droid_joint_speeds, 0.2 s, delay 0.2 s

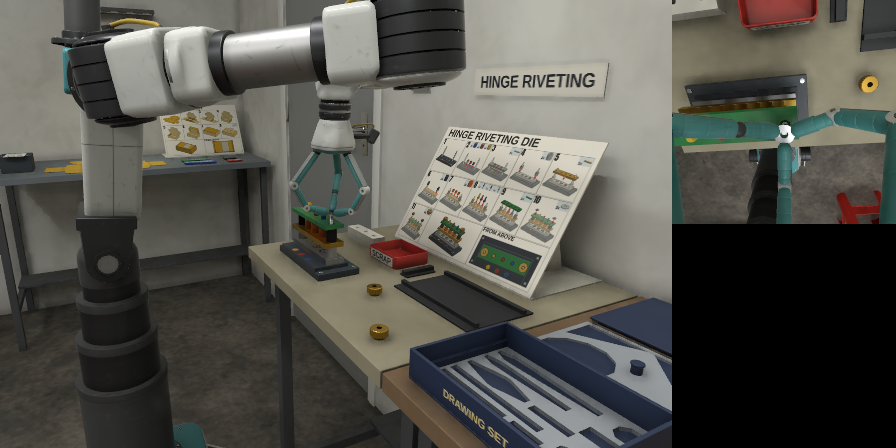R joints 104 45 -97 120 -83 84 17, 403 -91 100, -2 6 -100, -55 -83 -4, 14, tips 0 -12 167, 13 7 168, -12 8 167. Torso joints 282. Base. Camera 28 -931 356, 40 88 -27, 91 -42 0

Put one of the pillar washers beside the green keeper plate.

[-0.03, 0.00, -0.02, 0.00, -0.04, -0.03, 0.00, 1.00, 0.000, 0.000, 0.000, 0.000, 0.000, 0.000, 0.000, 0.000, 0.000, 0.000, 0.000, 0.000, 0.00]
